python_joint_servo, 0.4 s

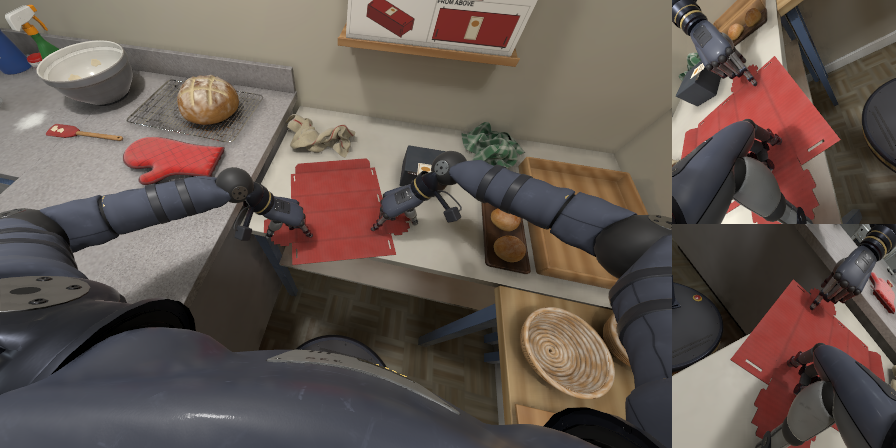R joints 68 27 -94 76 104 -58 -71, 503 -59 19, 4 -9 -100, -33 94 -10, 71, tips 15 -13 123, 15 104 124, 6 43 75, -10 40 66, -22 39 60. L joints 33 61 -61 111 -106 51 149, 407 213 19, -4 10 -99, -33 94 11, 70, tips 15 12 123, 15 -101 125, 6 -44 75, -10 -40 66, -22 -39 59. Torso joints 780. Base. Camera 115 16 635, 49 12 -86, 23 -97 0
right.servo_j([1.180, 0.465, -1.635, 1.322, 1.822, -1.009, -1.236])
right.gripper.move(0.071)
right.move_thumb(0.015, -0.013, 0.123)
right.move_index(0.015, 0.104, 0.124)
right.move_middle(0.006, 0.043, 0.075)
right.move_ring(-0.010, 0.040, 0.066)
right.move_little(-0.022, 0.039, 0.060)
left.servo_j([0.580, 1.058, -1.069, 1.936, -1.853, 0.885, 2.601])
left.gripper.move(0.070)
left.move_thumb(0.015, 0.012, 0.123)
left.move_index(0.015, -0.101, 0.125)
left.move_middle(0.006, -0.044, 0.075)
left.move_ring(-0.010, -0.040, 0.066)
left.move_little(-0.022, -0.039, 0.059)
torso.move(0.780)
base.move(0.000, 0.000, 0.000)

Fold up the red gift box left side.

right.servo_j([1.181, 0.525, -1.689, 1.451, 1.757, -0.877, -1.048])
right.move_thumb(0.015, -0.012, 0.123)
right.move_index(0.015, 0.106, 0.123)
right.move_middle(0.006, 0.044, 0.075)
left.servo_j([0.634, 1.030, -1.101, 1.831, -1.722, 0.917, 2.374])
left.gripper.move(0.073)
left.move_index(0.015, -0.107, 0.123)
left.move_middle(0.006, -0.043, 0.075)
left.move_little(-0.021, -0.039, 0.059)
